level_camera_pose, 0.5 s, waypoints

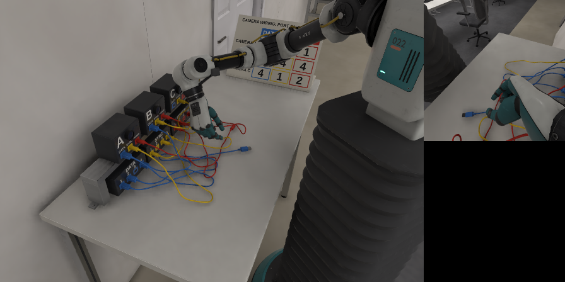R 32 616 833, 59 79 16, -16 31 -94, 11, tips 15 28 124, 15 64 126, 6 44 74, -10 40 66, -22 39 59. Base. Camera 722, 0 62 79, 100 -1 0
R508654458559579516484531406011t500500500i500500500m500500500r500500500l500500500 B500500500

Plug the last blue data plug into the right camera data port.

R512655462554583513513507401011i500501500m500499499l501500499
